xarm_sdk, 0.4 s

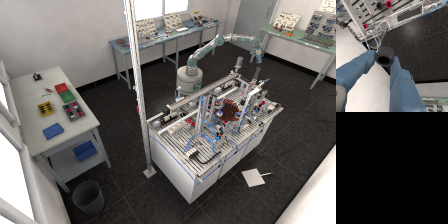R 636 447 1224, 26 30 -92, -76 65 -1, 39. Base. Camera 1521 -1584 2240, -57 46 -68, 62 78 0
arm.set_servo_cartesian([635.9, 447.3, 1224.1, -179.6, 23.3, -130.4])
arm.set_gripper_position(365)
base.move(0.0, 0.0, 0.0)

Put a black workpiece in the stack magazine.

arm.set_servo_cartesian([636.7, 449.2, 1226.9, -179.6, 23.9, -128.9])
arm.set_gripper_position(292)
base.move(0.0, 0.1, 0.0)
